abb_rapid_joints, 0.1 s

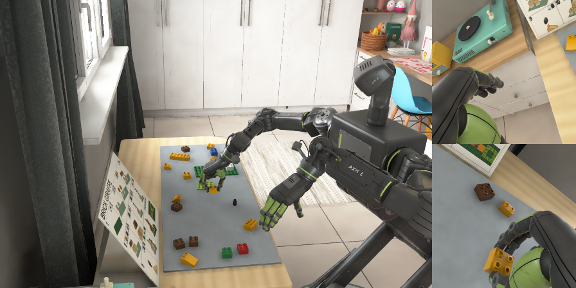R joints 50 69 -56 119 42 -80 71, 468 -342 65, -1 0 -100, 92 -40 -1, 26, tips 15 26 124, 24 66 126, 6 67 125, -10 40 59, -21 40 54. L joints 102 51 -80 118 72 -89 66, 471 178 249, -1 1 -100, -100 0 1, 96, tips 15 12 123, 21 -106 124, 4 -106 125, -13 -107 122, -28 -104 102. Torso joints 305. Base. Camera 1023 1035 911, -35 -85 -40, -93 37 1
T_ROB_R: MoveAbsJ [50.1,69.0,-56.5,118.8,41.8,-79.5,71.2], vmax, fine, tool0;
T_ROB_R: g_MoveTo 25.7;
T_ROB_R: Set_thumb [14.7,25.6,123.8];
T_ROB_R: Set_index [23.7,66.0,125.6];
T_ROB_R: Set_middle [6.4,66.7,124.6];
T_ROB_R: Set_ring [-9.8,40.1,59.0];
T_ROB_R: Set_little [-21.5,40.3,53.6];
T_ROB_L: MoveAbsJ [101.7,50.8,-80.2,118.2,71.7,-89.1,66.0], vmax, fine, tool0;
T_ROB_L: g_MoveTo 96.0;
T_ROB_L: Set_thumb [15.0,12.0,123.1];
T_ROB_L: Set_index [21.1,-105.6,124.2];
T_ROB_L: Set_middle [4.0,-106.2,125.3];
T_ROB_L: Set_ring [-12.6,-106.9,121.5];
T_ROB_L: Set_little [-28.2,-104.4,102.2];
Set_torso [305.1];
Set_base [0.0,0.0,0.0];

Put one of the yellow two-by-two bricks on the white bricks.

T_ROB_R: MoveAbsJ [51.1,71.3,-55.1,120.1,44.5,-80.0,70.1], vmax, fine, tool0;
T_ROB_R: g_MoveTo 10.5;
T_ROB_R: Set_thumb [17.7,49.6,115.8];
T_ROB_R: Set_index [21.7,52.0,120.6];
T_ROB_R: Set_middle [5.4,55.7,120.7];
T_ROB_R: Set_ring [-9.9,40.9,57.5];
T_ROB_R: Set_little [-21.3,40.9,52.2];
T_ROB_L: MoveAbsJ [101.7,50.9,-80.2,118.2,71.7,-89.1,66.0], vmax, fine, tool0;
